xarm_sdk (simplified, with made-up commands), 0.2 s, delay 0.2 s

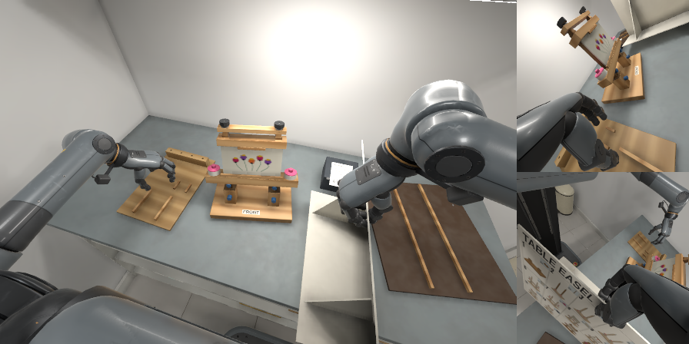R 387 -117 305, 6 -43 -90, -15 89 -43, 0, tips 17 40 123, 24 53 124, 6 52 124, -13 50 121. L 448 450 139, 0 0 -100, -77 64 0, 57, tips 17 -10 124, 27 -83 125, 6 -83 125, -13 -40 66. Base. Head 17 49. Camera 125 23 684, 63 19 -75, 29 -96 0
right.set_servo_cartesian([387.5, -117.0, 305.5, -154.3, -0.7, -170.5])
right.set_gripper_position(0)
right.move_thumb(16.9, 39.8, 122.6)
right.move_index(24.1, 53.3, 123.8)
right.move_middle(5.6, 51.8, 124.1)
right.move_ring(-12.8, 49.8, 120.5)
left.set_servo_cartesian([447.9, 449.9, 139.4, -180.0, 0.3, -129.7])
left.set_gripper_position(500)
left.move_thumb(17.0, -9.9, 123.7)
left.move_index(26.8, -82.9, 124.8)
left.move_middle(5.6, -83.0, 124.8)
left.move_ring(-13.1, -39.9, 66.2)
base.move(0.0, 0.0, 0.0)
head.move(17.0, 49.0)

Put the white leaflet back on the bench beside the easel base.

right.set_servo_cartesian([389.5, -113.7, 309.3, -154.0, -0.7, -171.9])
right.move_thumb(24.3, 81.3, 96.3)
right.move_index(22.1, 29.0, 110.1)
right.move_middle(5.6, 38.8, 115.7)
right.move_ring(-12.1, 44.4, 117.9)
left.set_servo_cartesian([447.7, 450.0, 139.5, -180.0, 0.3, -129.7])
left.set_gripper_position(498)
left.move_thumb(17.2, -10.0, 123.8)
left.move_index(26.8, -82.2, 124.8)
left.move_middle(5.6, -83.2, 124.8)
left.move_ring(-13.3, -40.0, 65.5)
